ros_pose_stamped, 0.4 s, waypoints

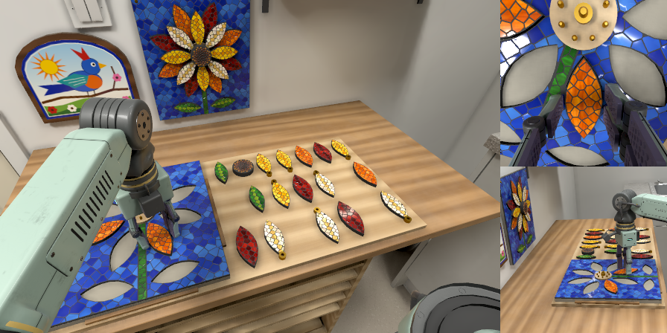R 595 254 51, 1 1 -100, 37 -93 0, 45. Base. Camera 243 180 485, 72 -24 -65, -31 -95 1
pose: {position: {x: 0.5946, y: 0.2545, z: 0.0511}, orientation: {x: -0.982, y: -0.189, z: -0.006, w: 0.003}}
gripper: {position: 0.0447}
base: {forward: 0.0000, left: 0.0000, turn_left: 0.000}

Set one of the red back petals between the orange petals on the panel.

pose: {position: {x: 0.5793, y: 0.2138, z: 0.0878}, orientation: {x: -0.991, y: -0.133, z: -0.002, w: 0.004}}
gripper: {position: 0.0517}
base: {forward: -0.0002, left: 0.0000, turn_left: 0.000}
